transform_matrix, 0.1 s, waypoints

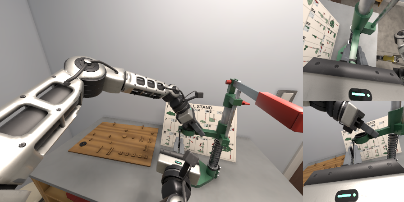R 443 55 240, 100 9 2, 9 -99 -7, 4. L 537 -21 243, 7 -66 -75, -100 -9 -1, 20. Base. Head 22 20. Camera 126 35 511, 87 36 -34, 38 -92 0
right matrix: -0.017 0.087 0.996 0.443 -0.073 -0.994 0.086 0.055 0.997 -0.071 0.023 0.240; gripper: 0.004
left matrix: 0.060 -0.996 0.065 0.537 -0.744 -0.088 -0.663 -0.021 0.666 -0.009 -0.746 0.243; gripper: 0.020
base: 0.000 0.000 0.000
head: 0.391 0.351

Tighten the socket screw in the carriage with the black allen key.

right matrix: 0.000 0.085 0.996 0.445 -0.199 -0.976 0.084 0.054 0.980 -0.199 0.017 0.239; gripper: 0.000
left matrix: 0.063 -0.996 0.063 0.537 -0.746 -0.089 -0.660 -0.021 0.663 -0.005 -0.748 0.243; gripper: 0.000
head: 0.386 0.351
